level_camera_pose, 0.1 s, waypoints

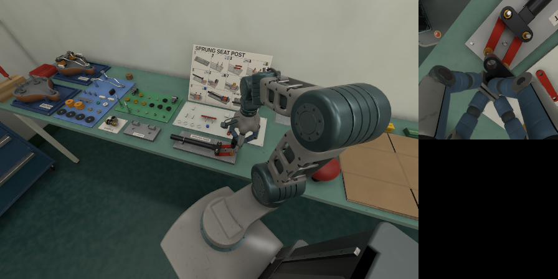R 139 573 445, 1 100 0, 32 -1 95, 30, tips 0 -25 157, 13 0 157, 0 25 157, -13 0 157. Camera 1463, 0 79 61, 100 0 0
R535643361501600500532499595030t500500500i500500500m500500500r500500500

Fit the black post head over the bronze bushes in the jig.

R535644360500600500531500595016t500514494i479500487m500477489r523500486
